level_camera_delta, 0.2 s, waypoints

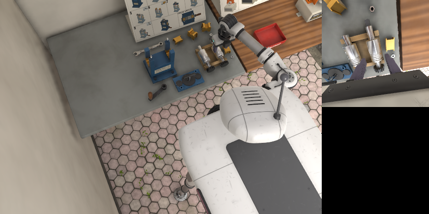R 295 1499 860, 0 100 0, 92 0 39, 54. Base. Camera 1587, -1 94 34, 100 1 0

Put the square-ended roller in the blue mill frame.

R498527504
